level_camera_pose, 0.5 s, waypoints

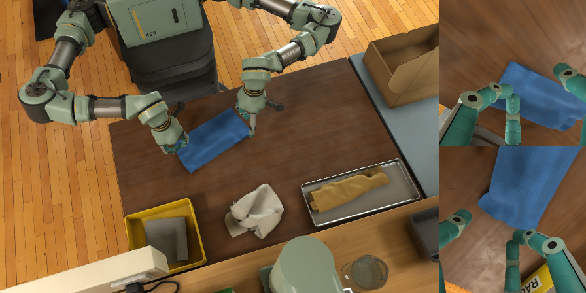R -215 1054 491, 13 99 -1, 49 -7 -87, 38, tips 0 -64 147, 8 4 147, -8 4 147. L 20 1054 586, -8 100 -5, 6 -4 -100, 38, tips 0 63 147, 7 -4 147, -7 -4 147. Base. Camera 1953, -7 91 42, 100 7 0
R446764373513599499549493413038t500500500i500500500m500500500 L505764397492600495506496400038t500500500i500500500m500500500 B500500500

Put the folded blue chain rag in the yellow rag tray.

R449762385514599494592484464037i499500499m501500500 L504762392488599500466496406037m500500499
